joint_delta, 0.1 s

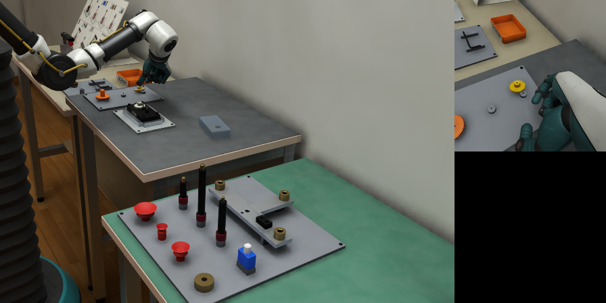R joints 31 7 83 42 -96 -14, 523 -151 49, -34 32 -88, 83 54 -13, 20, tips 17 23 106, 17 71 108, 6 44 74, -10 41 65, -22 39 60. Torso joints 433. Base. Camera -303 -1439 567, 61 65 -44, 74 -67 5

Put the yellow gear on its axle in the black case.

R584434369423504439499t500500500m500500500r500499500l500500500 B500500500
